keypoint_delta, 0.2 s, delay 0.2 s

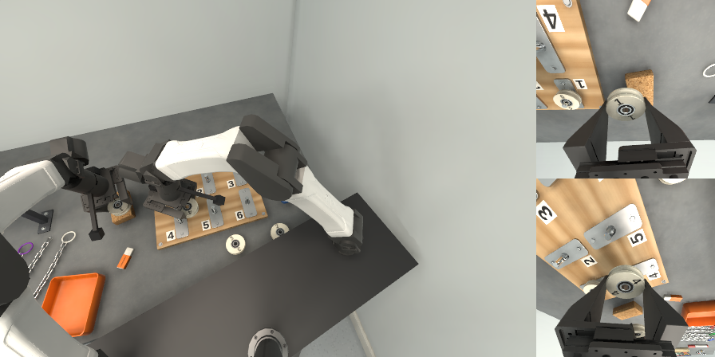R -239 642 281, -24 97 8, -26 2 -97, 59. L -446 639 283, -9 95 28, -93 2 -38, 59. Camera 1490, 0 86 51, 100 0 0

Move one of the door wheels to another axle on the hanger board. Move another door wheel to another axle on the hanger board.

R460506488493501494505501500 L475499503502499496489499503
